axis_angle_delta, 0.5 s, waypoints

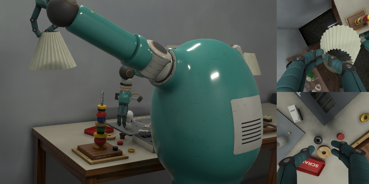R 468 -64 91, 1 1 -100, -61 79 0, 40, tips 0 -29 146, 12 28 147, -12 28 147. L 390 424 502, 13 17 -98, -61 -76 -22, 0, tips 0 9 146, 12 -6 147, -12 -6 147. Base. Camera -885 1181 601, 70 -69 -19, -69 -72 7

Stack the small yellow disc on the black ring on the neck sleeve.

right position: -3.2 5.0 5.4; rotation: -0.02 0.01 1.00 18.1; gripper: 4.2; thumb: 0.0 -0.1 0.0; index: 0.0 0.1 0.0; middle: 0.0 0.1 0.0
left position: 0.1 -0.1 0.0; rotation: 0.28 -0.02 -0.96 0.8; thumb: 0.0 -0.7 -0.4; index: 0.0 0.6 -0.3; middle: 0.0 0.7 -0.3
base: 0.0 0.0 0.0
